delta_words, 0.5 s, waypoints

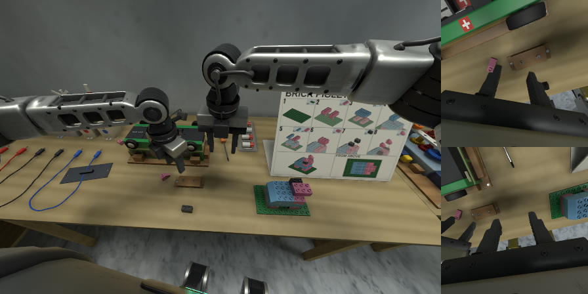R 6 299 281, 0 100 0, 99 0 -10, 50. L -143 376 281, 0 100 0, 80 0 -60, 46. Base. Head 12 46. Camera 467, 0 72 69, 100 0 0

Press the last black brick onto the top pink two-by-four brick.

R left 70 down 55 near 73 tipaway 0 L left 60 down 26 away 7 cw 7
